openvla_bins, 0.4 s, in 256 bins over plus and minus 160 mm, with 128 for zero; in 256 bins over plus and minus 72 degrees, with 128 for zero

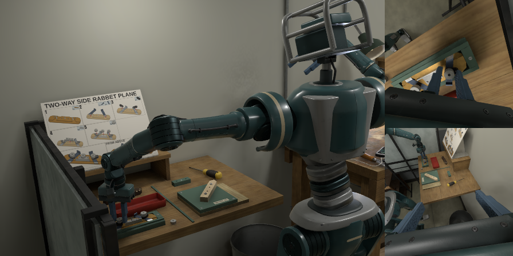R 461 -261 1778, -76 65 -4, -37 -37 85, 110. L -247 307 1388, 5 96 27, -97 -1 24, 28. Base. Camera 714, -5 -96 -27

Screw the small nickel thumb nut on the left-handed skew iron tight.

128 128 128 128 128 128 255 128 128 128 124 65 110 0 128 128 128
